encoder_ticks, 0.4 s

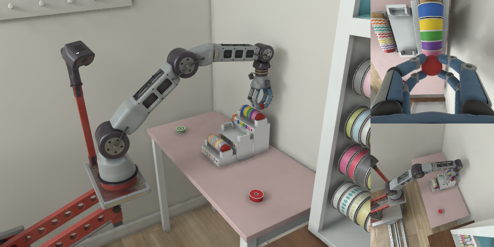R joints 6 45 53 0 82 -5, 1001 -69 252, 0 -1 -100, 100 -1 0, 20, tips 20 -18 145, 18 18 145, -18 18 145, -18 -19 145. Torso joints 366. Base. Camera 84 -1174 856, 38 81 -44, 89 -45 -6
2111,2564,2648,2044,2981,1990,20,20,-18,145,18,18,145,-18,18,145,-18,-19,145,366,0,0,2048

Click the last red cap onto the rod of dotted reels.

2020,2553,2649,2046,2992,2080,6,18,6,133,20,-17,126,-16,-15,127,-16,16,126,366,0,0,2048
